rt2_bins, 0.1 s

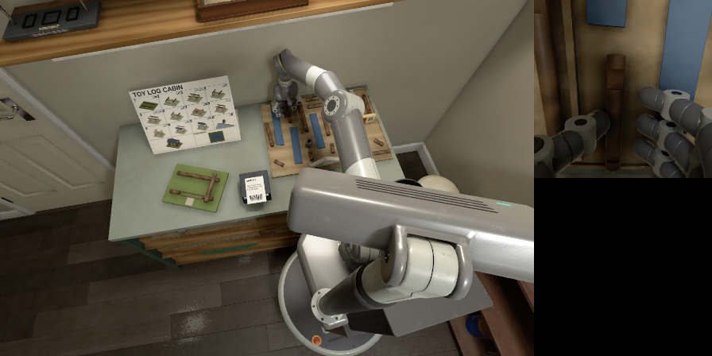R 811 6 41, 0 0 -100, 16 99 0, 26, tips 0 -26 175, 30 24 178, 0 24 178, -30 24 178. Base. Camera -70 266 1137, 45 -6 -89, -27 -96 -7

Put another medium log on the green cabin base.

0 128 126 126 128 128 128 211 128 128 128 128 128 128 128 128 128 128 128 128 128 128 128
